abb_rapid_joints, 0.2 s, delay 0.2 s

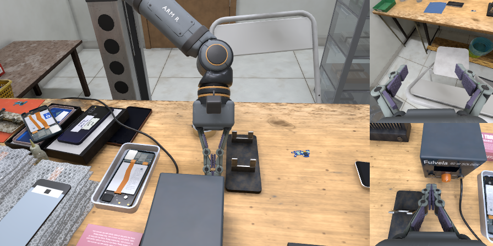R joints -8 36 54 -8 -47 -81, 290 -672 39, 2 -67 -74, -100 -3 0, 0. L joints 8 2 84 48 -69 103, 556 72 206, 39 -68 -63, -90 -41 -11, 106. Torso joints 832. Camera 313 -1028 445, -15 78 -61, 99 14 -7
T_ROB_R: MoveAbsJ [-8.2,36.4,54.5,-8.2,-47.3,-80.9], vmax, fine, tool0;
T_ROB_R: g_MoveTo 0.0;
T_ROB_L: MoveAbsJ [8.3,1.7,84.3,48.1,-69.1,103.4], vmax, fine, tool0;
T_ROB_L: g_MoveTo 106.0;
Set_torso [832.4];

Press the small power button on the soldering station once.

T_ROB_R: MoveAbsJ [-5.7,36.5,50.0,-8.2,-44.6,-82.1], vmax, fine, tool0;
T_ROB_R: g_MoveTo 0.5;
